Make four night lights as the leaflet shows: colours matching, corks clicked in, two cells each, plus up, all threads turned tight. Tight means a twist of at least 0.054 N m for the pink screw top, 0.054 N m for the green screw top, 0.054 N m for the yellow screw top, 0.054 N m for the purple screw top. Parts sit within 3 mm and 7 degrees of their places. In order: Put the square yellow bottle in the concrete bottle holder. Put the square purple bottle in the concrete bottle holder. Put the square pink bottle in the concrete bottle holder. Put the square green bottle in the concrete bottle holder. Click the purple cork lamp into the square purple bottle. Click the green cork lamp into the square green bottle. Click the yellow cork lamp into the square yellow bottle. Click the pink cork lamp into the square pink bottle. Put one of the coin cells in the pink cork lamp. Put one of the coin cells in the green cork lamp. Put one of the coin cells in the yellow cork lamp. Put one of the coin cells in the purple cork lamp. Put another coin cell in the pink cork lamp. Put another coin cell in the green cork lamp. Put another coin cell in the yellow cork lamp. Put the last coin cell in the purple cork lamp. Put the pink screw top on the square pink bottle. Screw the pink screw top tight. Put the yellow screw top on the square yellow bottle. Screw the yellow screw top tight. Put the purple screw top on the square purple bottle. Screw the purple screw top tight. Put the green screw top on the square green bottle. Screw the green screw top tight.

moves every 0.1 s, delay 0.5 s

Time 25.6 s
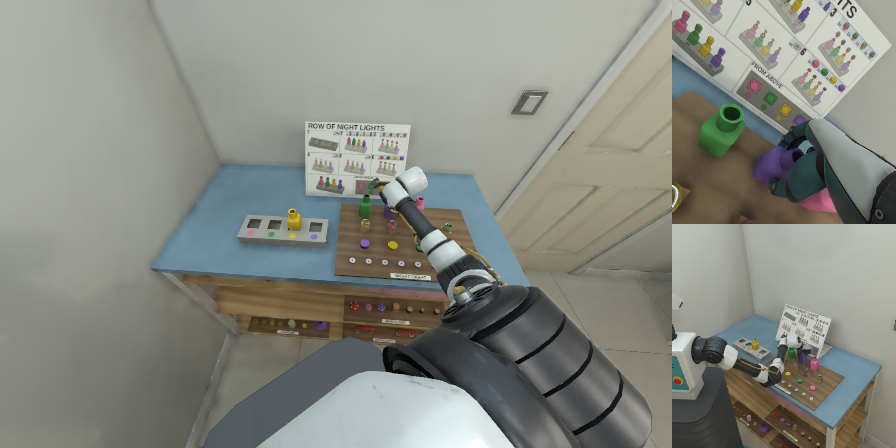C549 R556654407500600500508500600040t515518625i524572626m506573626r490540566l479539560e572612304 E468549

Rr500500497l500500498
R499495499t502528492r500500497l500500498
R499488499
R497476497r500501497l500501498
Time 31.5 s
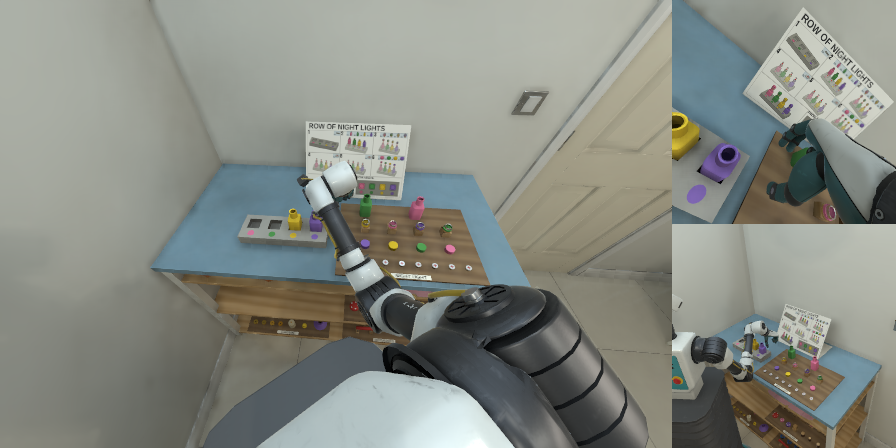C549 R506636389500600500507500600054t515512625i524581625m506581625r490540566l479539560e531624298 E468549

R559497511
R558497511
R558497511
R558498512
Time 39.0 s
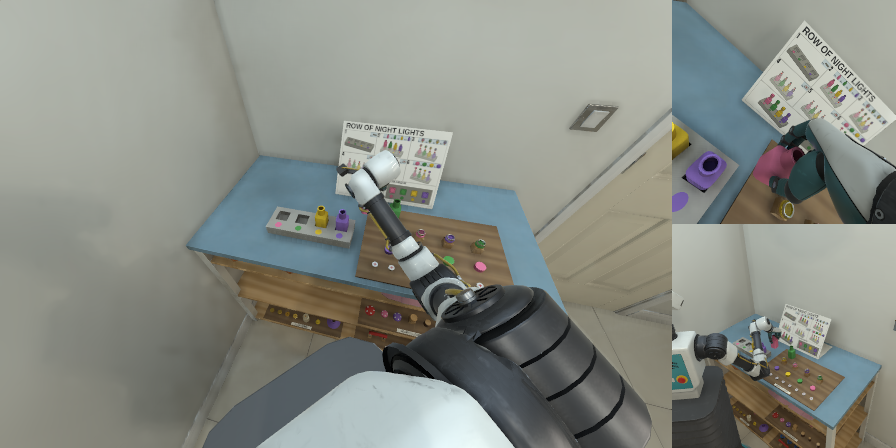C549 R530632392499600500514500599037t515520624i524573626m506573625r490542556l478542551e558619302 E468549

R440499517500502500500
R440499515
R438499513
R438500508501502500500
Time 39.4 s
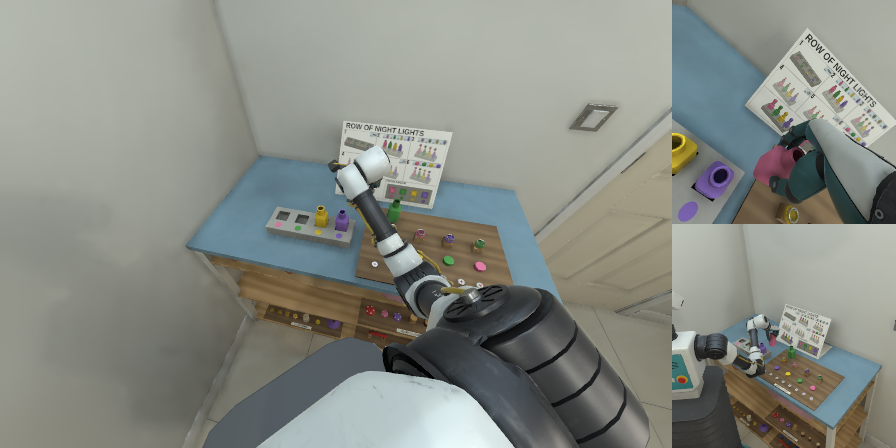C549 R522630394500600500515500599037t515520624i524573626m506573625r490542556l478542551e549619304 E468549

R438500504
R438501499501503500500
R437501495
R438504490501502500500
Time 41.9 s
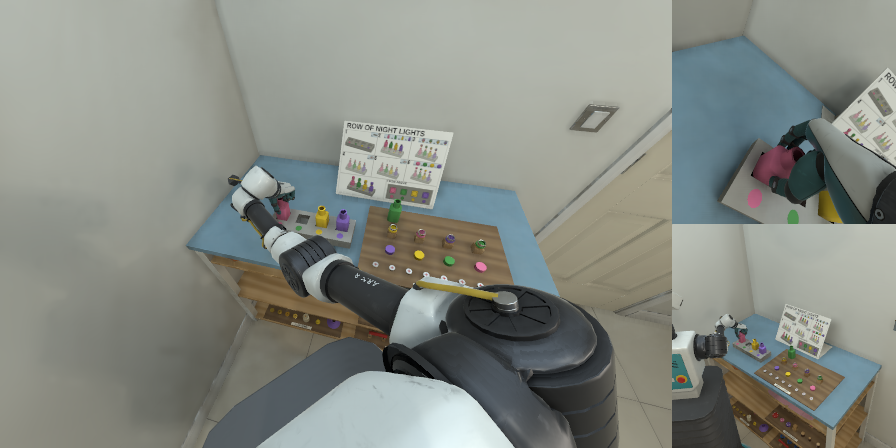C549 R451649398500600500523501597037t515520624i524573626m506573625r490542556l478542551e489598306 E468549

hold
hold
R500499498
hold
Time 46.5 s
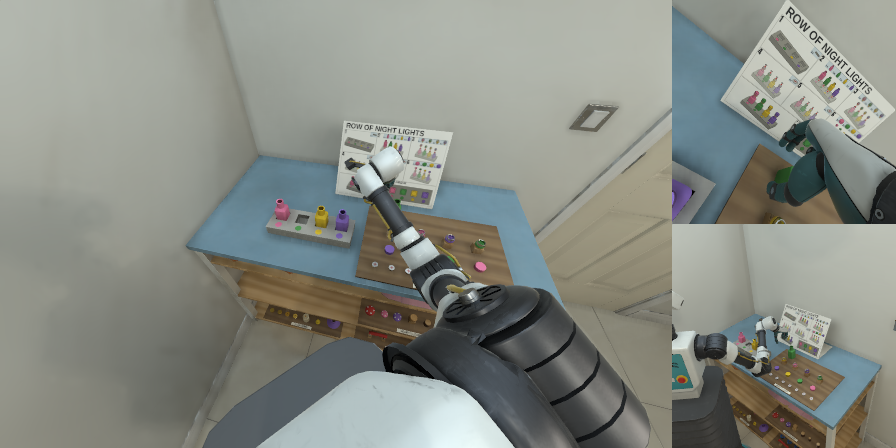C549 R541635401500600500523500597054t515512624i523581626m507582625r490541566l478540560e558615306 E468549

hold
hold
hold
hold
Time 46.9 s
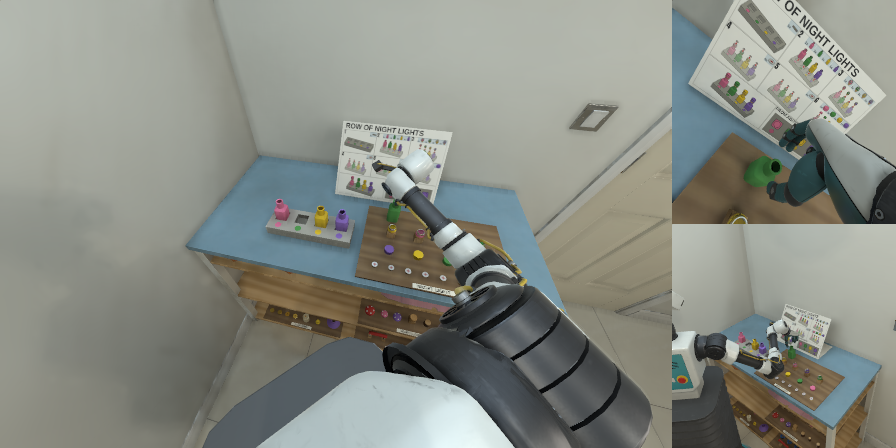C549 R557638402499600500523501597054t515512624i523581626m507582625r490541566l478540560e580606303 E468549

hold
hold
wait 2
R498506499
R498514499
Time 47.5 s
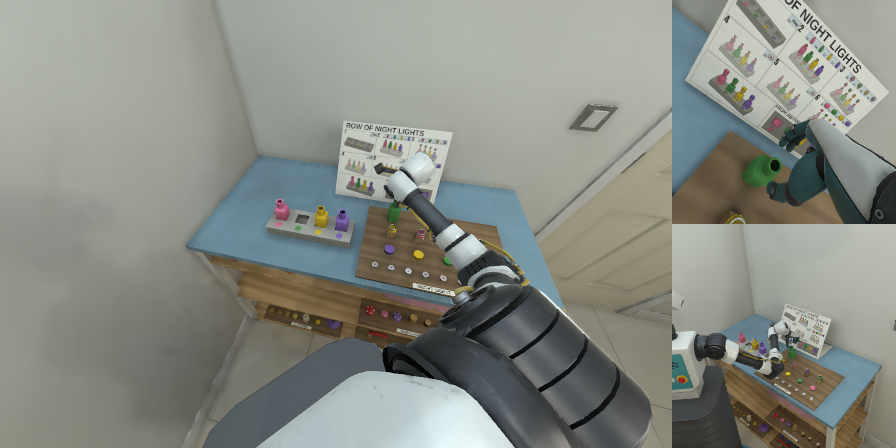C549 R559640402499600500523500597054t515512624i523581626m507582625r490541566l478540560e581606303 E468549

R498524499
R499528500
R499526499
R499520499t500506500i500494500m500494500
R499511499t500512500i500488500m500488500
R499505499t500512500i500488500m500488500
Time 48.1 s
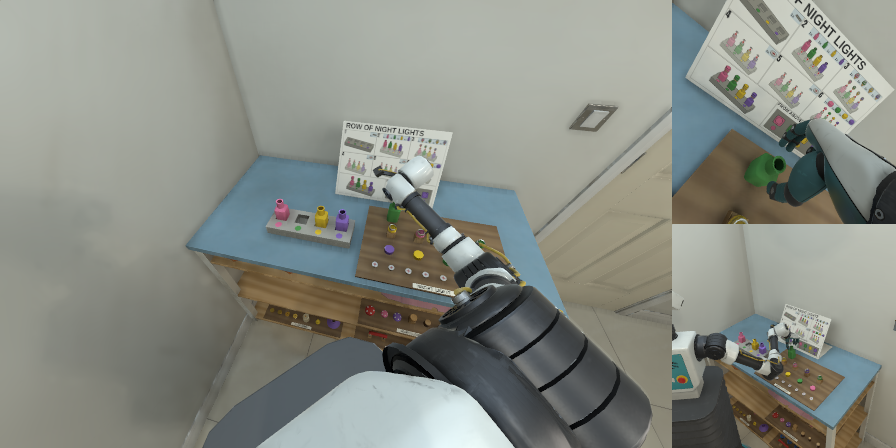C549 R558643402499600500523500597054t515512624i523581626m507582625r490541566l478540560e580607302 E468549

R499500499501500500500t500506499i500498499m500498499
Rt501516496i499496498m499496497r500500498l501500498
Rt503527493i499491497m499491496r500500497
Rt503526493i499488498m499489497l501500497
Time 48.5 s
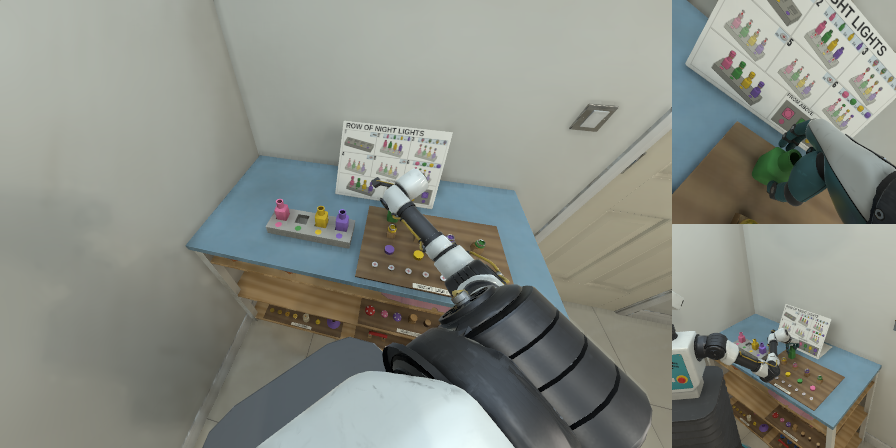C549 R558653402499600500523501597048t515515624i523578626m507578625r490541566l478540560e576612300 E468549

Rt502527493i499485497m500486496r500500497
Rr500500497l501500498
Rl500500498
R498495500r500500497l500500498
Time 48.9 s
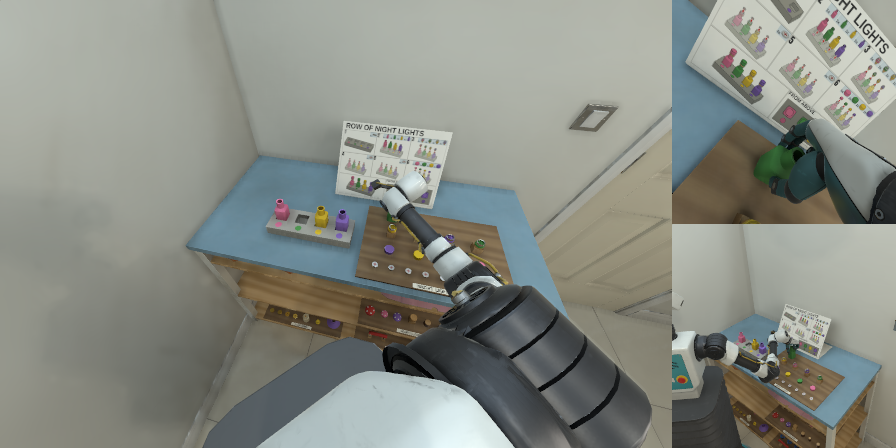C549 R558654402499600500523500597039t515520624i523574625m506574625r490541564l479540559e575612300 E468549

R496488501
R486480505t503527492r500501497l500501498
R471475510
R455475515
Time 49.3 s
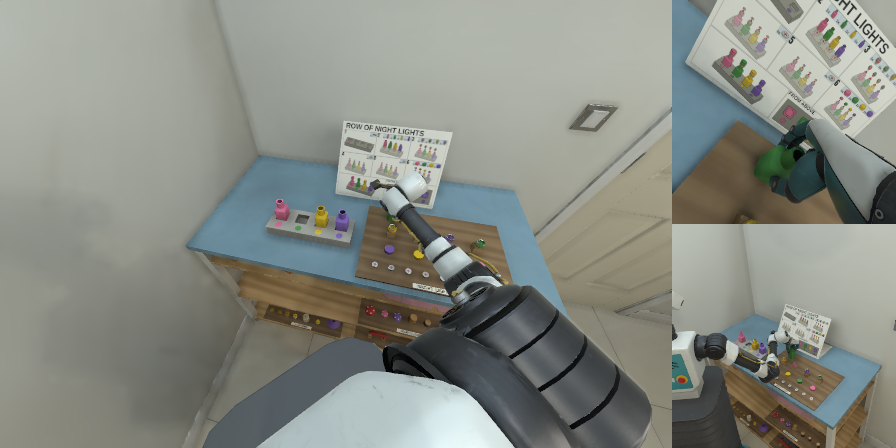C549 R558654402499600500523500597038t515521624i524573625m507574625r490540561l479540556e575612300 E468549

R446478519r500501499l500501498
R442482520
R441484519
R441485515r500501499
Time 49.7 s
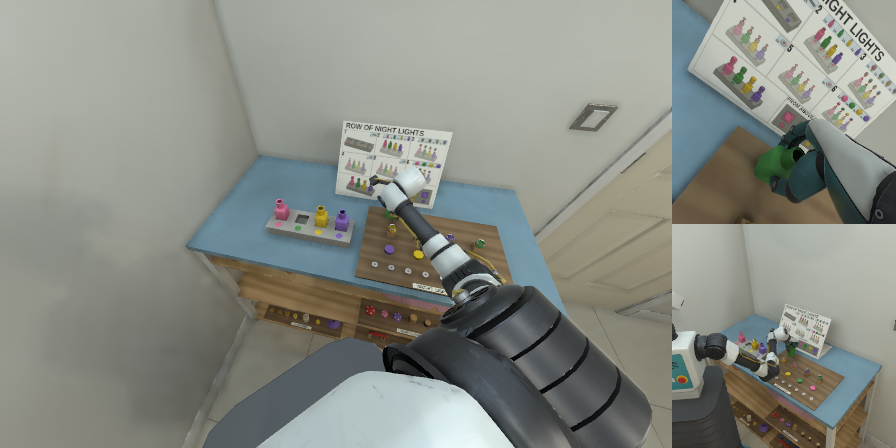C549 R555650403499600500523500597038t515521624i524573625m507574625r490541558l478540553e574612301 E468549

R441485510
R440485503
R440484495
R440484487
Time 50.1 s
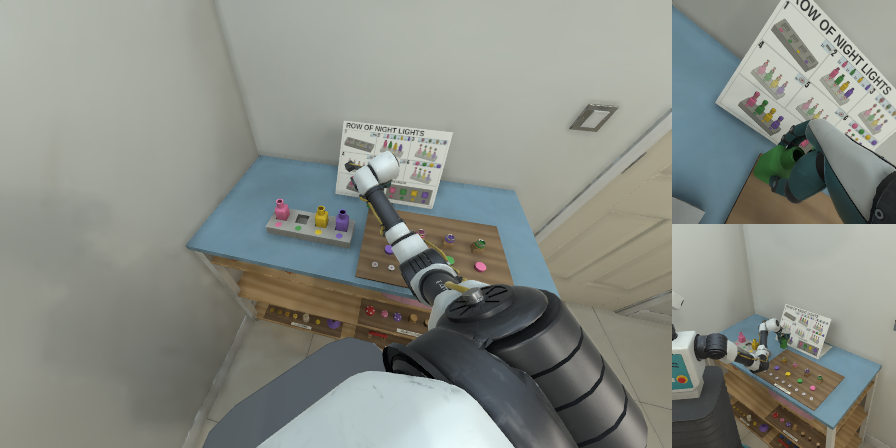C550 R535642410499600500523500597038t515521624i524574625m507574625r490542557l478541551e552614309 E468549

R442484480
R445485474
R447487469
R449493467
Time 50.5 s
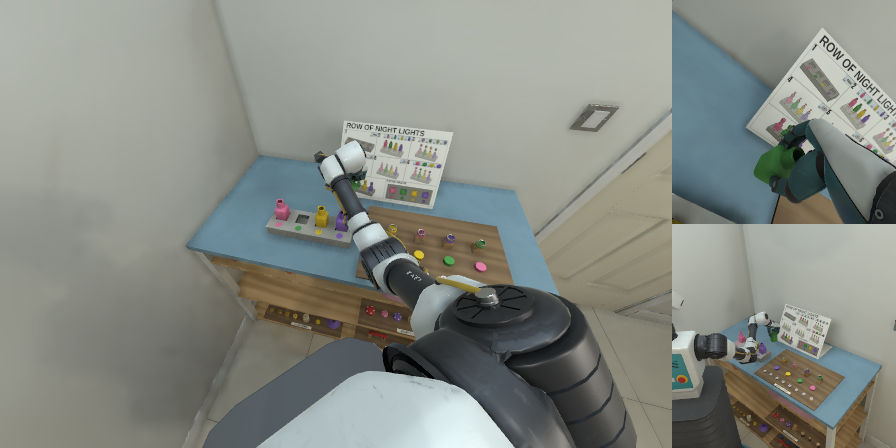C550 R512637414499600500523500597038t515521624i524574625m507574625r490543556l478541551e530611315 E468549

R453502468
R460512473
R473522482
R485526490
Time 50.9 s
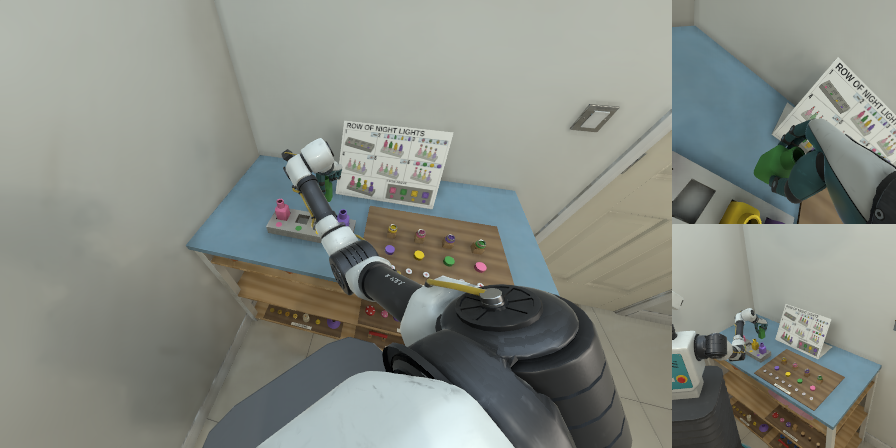C550 R490632406500600500523500597038t515521624i524574625m507574625r490543556l478541551e513609311 E468549

R494525495
R498516497
R499506498
R499500498
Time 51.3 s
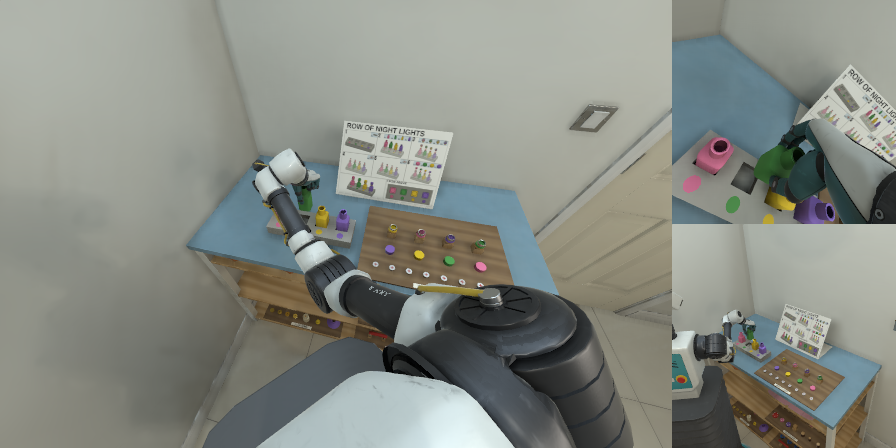C549 R473634396500600500523500597038t515521624i524574625m507574625r490543556l478541551e501610303 E468549

hold
hold
hold
R501502499
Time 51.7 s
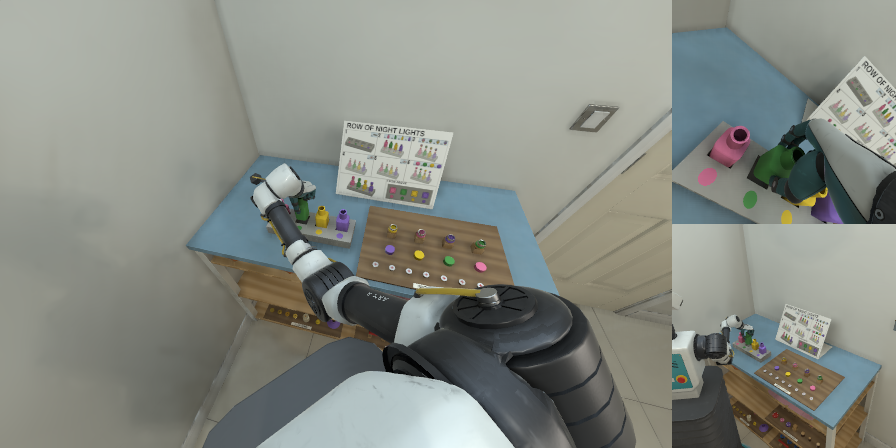C549 R470643394500600500523500597038t515521624i524574625m507574625r490543556l478541551e500612299 E468549

R501506498
R501511498
R500512498
R500512499
R500514499
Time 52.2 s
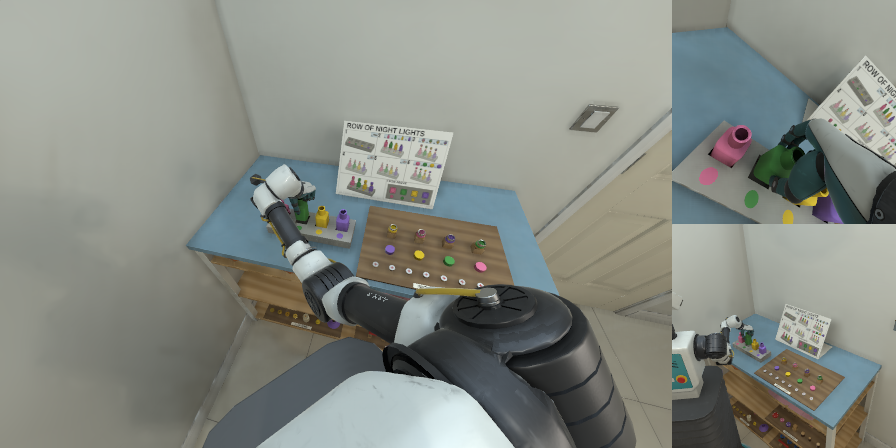C549 R470644394499600500523500597038t515521624i524574625m507574625r490543556l478541551e500612299 E468549

R500509500
hold
hold
hold
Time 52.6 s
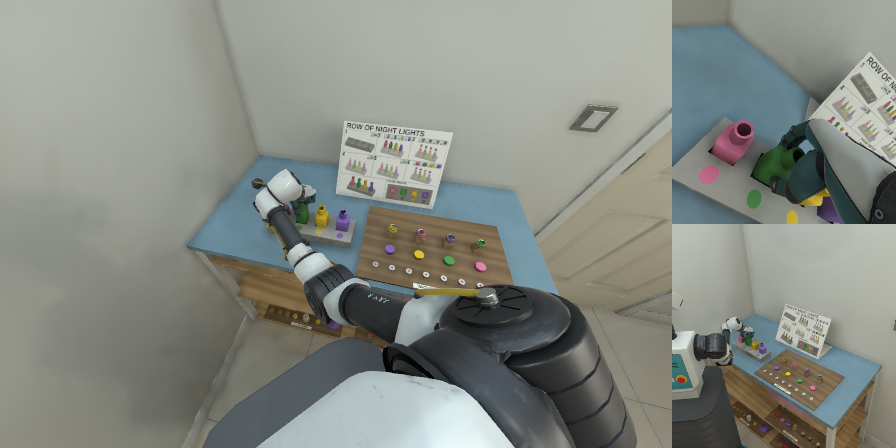C549 R470647394499600501523500597038t515520624i524572625m507573624r490543556l478541551e500613299 E468549

hold
hold
Rt501515497i499493499m500494499
R500497499t500501500i500499500m500499500
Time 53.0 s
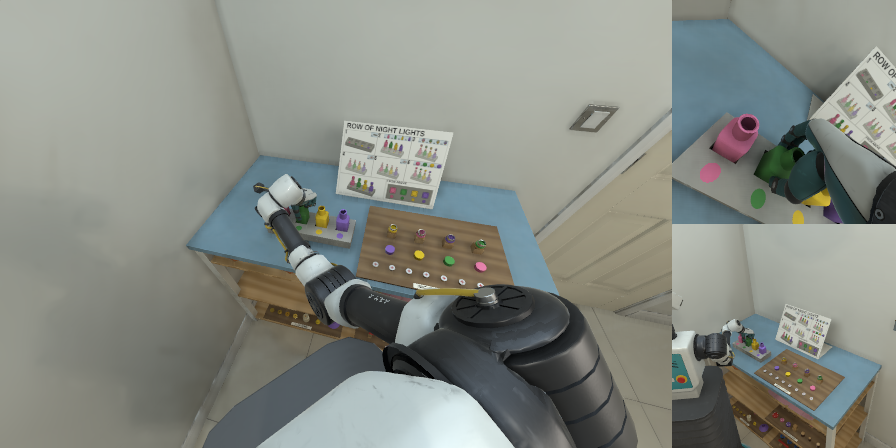C549 R470651394499600500523500597038t515520624i524573625m507573625r490543556l478541551e501614298 E468549

Rt500498500i500502500m500502500
R500497499t500496500i500504500m500504500
Rt500494500i500507500m500507500r500499502l500499501
Rt500494500i500505500m500505500r500497503l501497503
Rt500497500r500498506l501498505
Rr500499504
Rt500501500r500500503
Rr500500502l500500502
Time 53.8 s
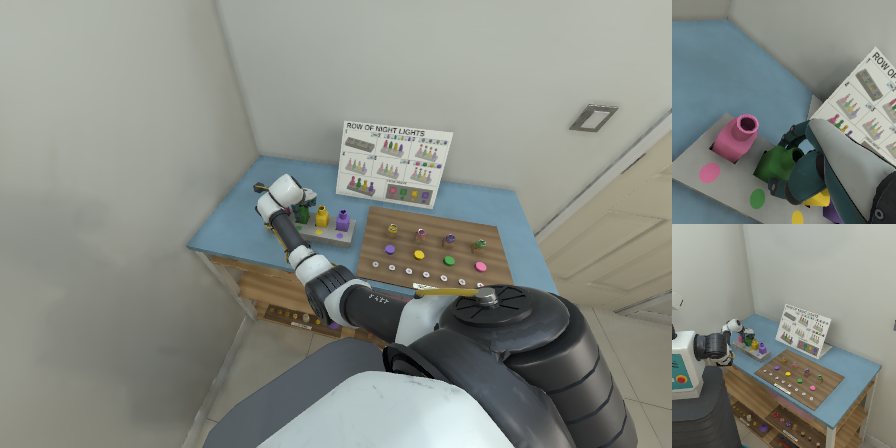C549 R471651394499600500523500597045t515516624i524576625m507576625r490543556l478541551e501614298 E468549

Rr500500502
R499498498r500500502l500500502
Rr500500502
Rr500500502l500500502
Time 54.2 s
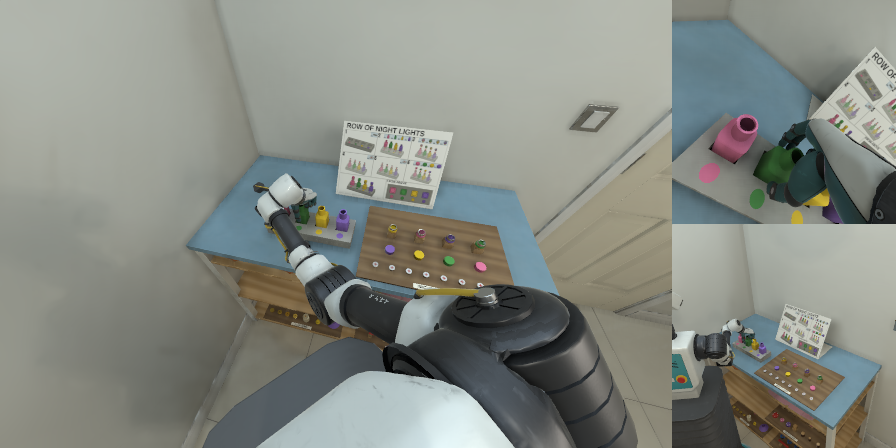C549 R471651394499600500523500597052t515513624i524580625m507580625r490540562l479539556e501614298 E468549

R500498498
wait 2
R500492499t500505500i500495500m499495500
R500483499
R500468499t500505500i500495500
R501456500t500503500i500499500m500499500
R504446502t501511498i499495499m500495499r500500498l501500498
R508444505t500503500i500498500m500499500r499500500l501500500
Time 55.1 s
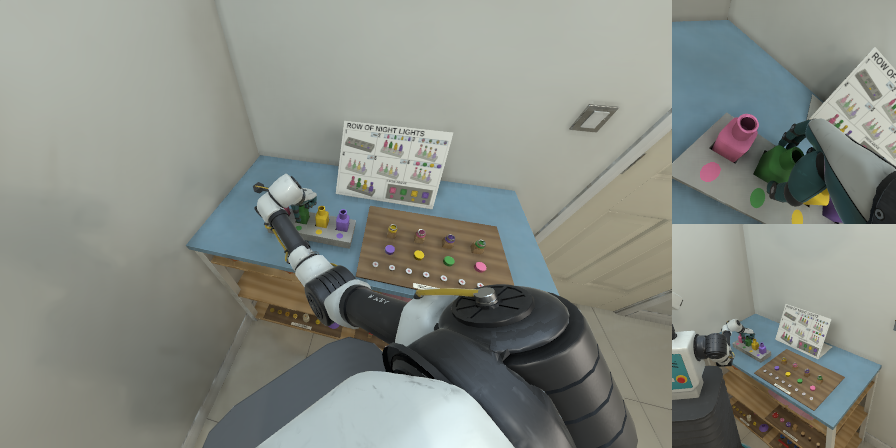C549 R470651394499600500523500597052t515513624i524580625m507580625r490540566l478539559e501614298 E468549

R518449511500501499500t500509498i500495499m500495499r500500498l500500499
R527459518500503499500t499495501i500502501m500502501r500500501l500500501
R537482523499505499500r500500501
R542504524499506500500
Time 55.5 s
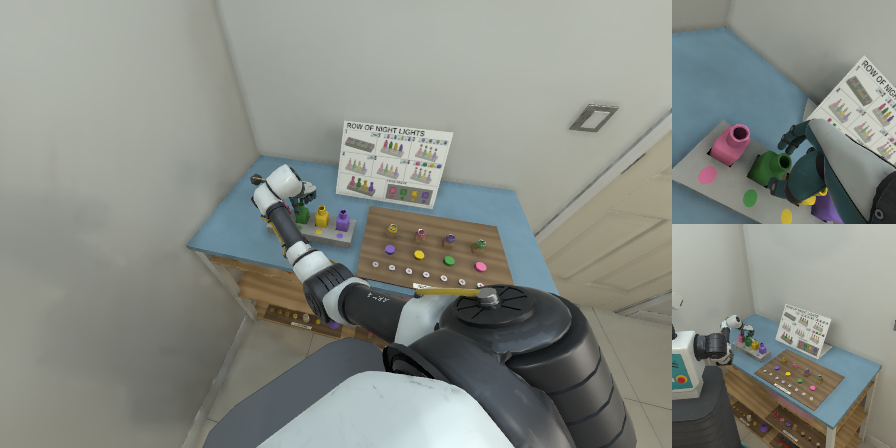C549 R471641394499600500523500597042t515518624i524575625m506575625r490540566l478539559e499612299 E468549

R547519517500507500500
R549524508501507500500
R550525497501506500500
R550524490500504500500
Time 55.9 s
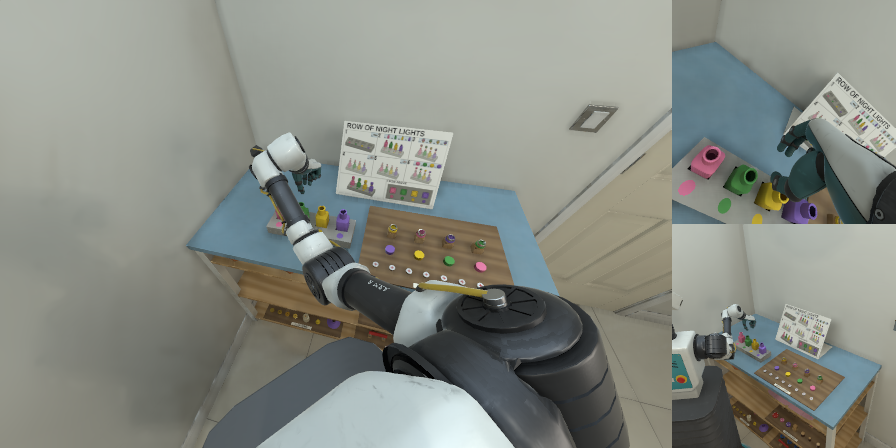C549 R477622398500600501524499597031t515526623i524571625m506572624r490540564l479539559e500606307 E468549

R550523483500504500500
R549522480500503500500
R548522477500503500500
R547520476500503500500
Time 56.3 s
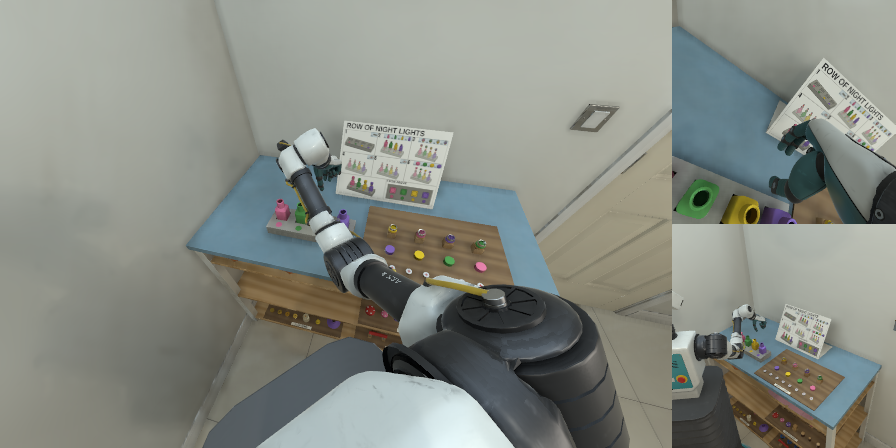C550 R494627405500600500533500594040t515520624i523574626m506574625r490540566l479539559e512608312 E468549

R544519475500503500500
R540517476
R530512481500502499500
R519507487
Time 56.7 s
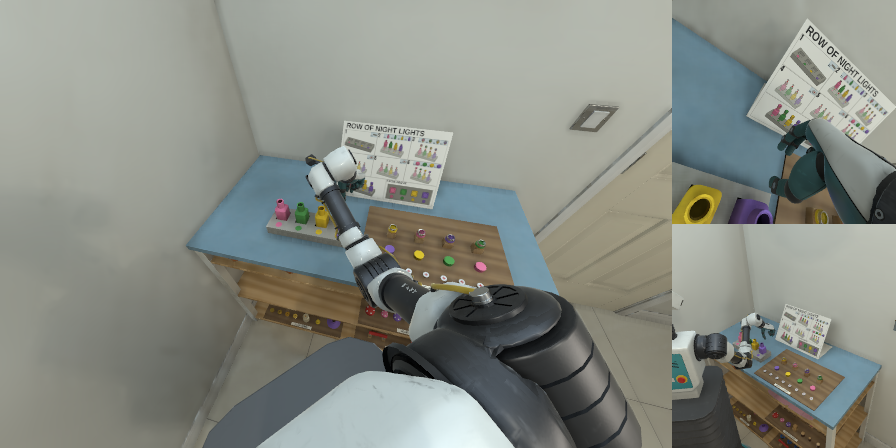C549 R514637401500600500538500593040t515520624i523574626m506574625r490540566l479539559e529618307 E468549

R508502494
R502500498
R499499499
hold
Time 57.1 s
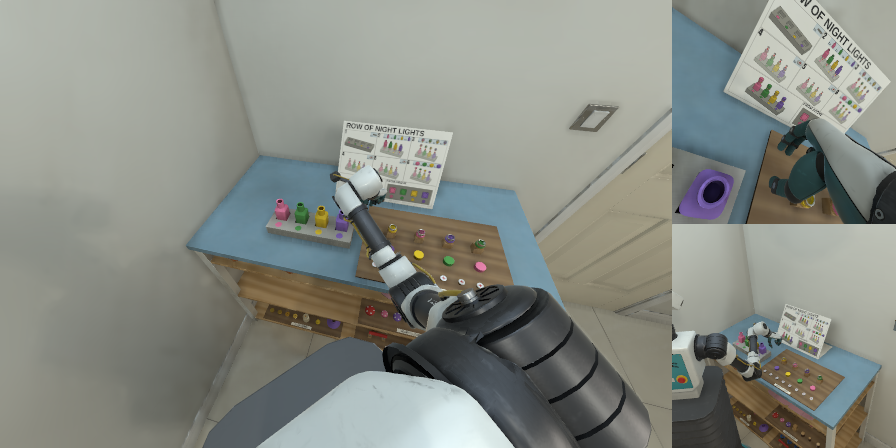C549 R531645392499600500541500591040t515520624i523574626m506574625r490540566l479539559e549623298 E468549

hold
B500500495
B500500481
B500500463
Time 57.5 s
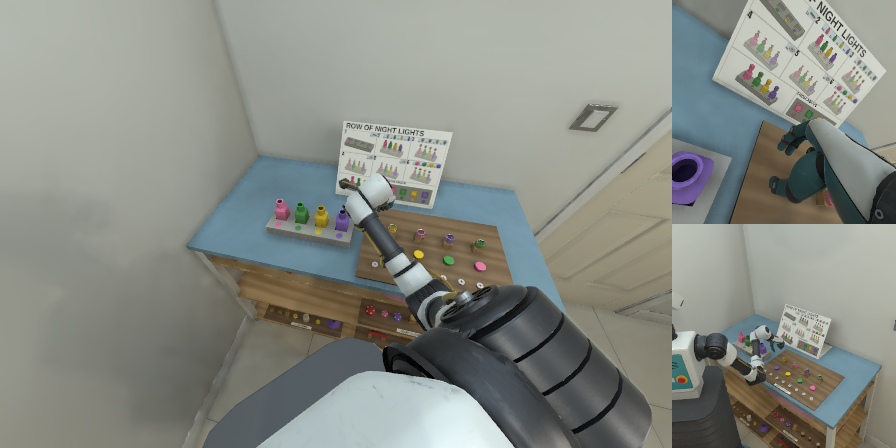C549 R536647389500600500542499591040t515520624i523574626m506574625r490540566l479539559e555624295 E468549

B500500449
B500500444
B500500448
B500500461
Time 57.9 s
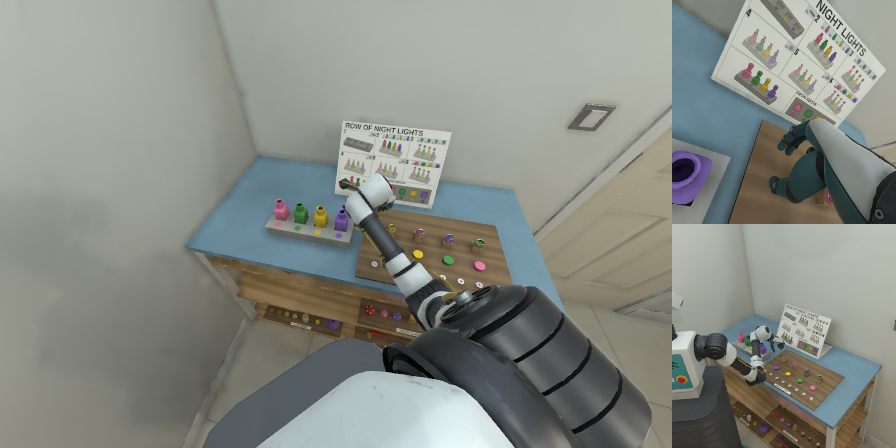C549 R536647389500600500542500591040t515520624i523574626m506574625r490540566l479539559e555624295 E468549

B500500481
hold
hold
R506499499 B500500500
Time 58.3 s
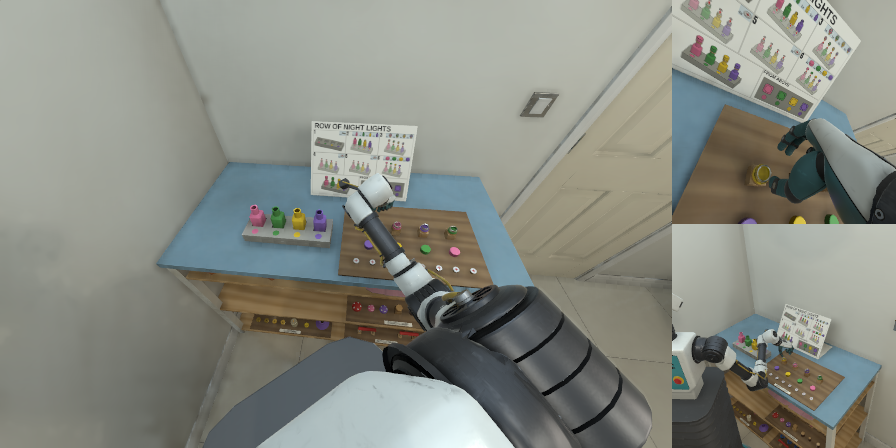C549 R536647389500600500542500591040t515520624i523574626m506574625r490540566l479539559e554624296 E468549

R515498498500501500500
R531498497500502500500
R542498497500503500500
R552499496500505500500
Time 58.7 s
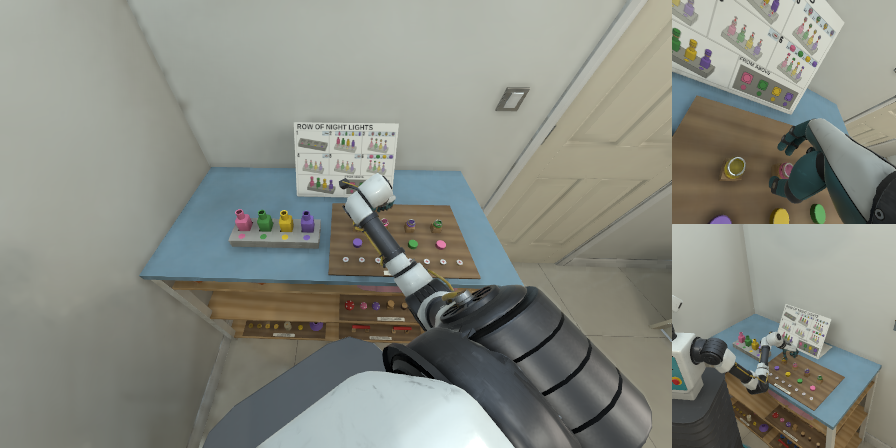C549 R536647389500600500542500591040t515520624i523574626m506574625r490540566l479539559e555624295 E468549

R555498496500505500500
R554500496500505500500
R549502496500505500500
R532507497
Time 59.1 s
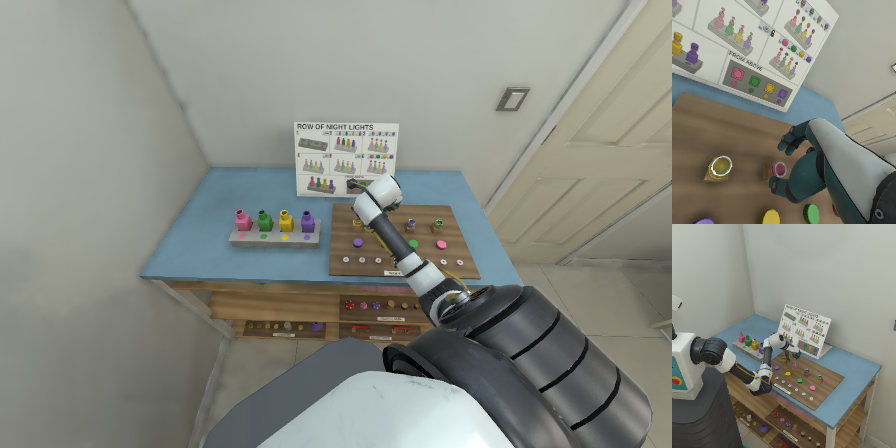C549 R544647389500600500544500590040t515520624i523574626m506574625r490540566l479539559e562622295 E468549

R516509498
R503507499
hold
hold
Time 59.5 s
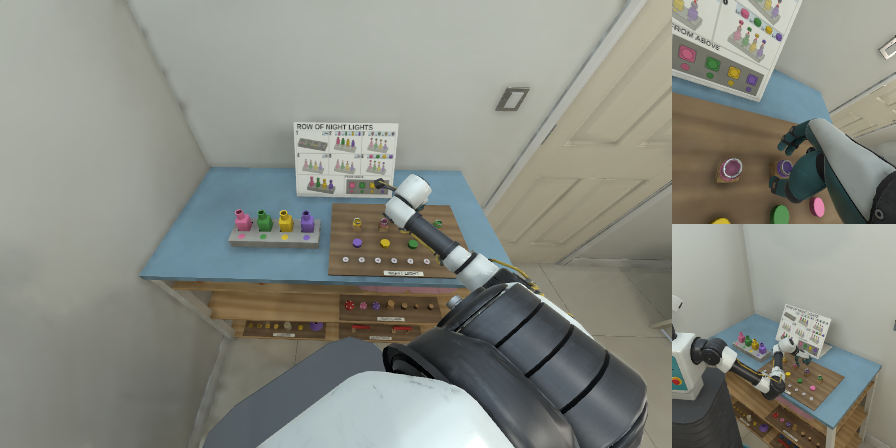C549 R565648388500600500549500587040t515520624i523574626m506574625r490540566l479539559e586608293 E468549

hold
hold
hold
R499499500
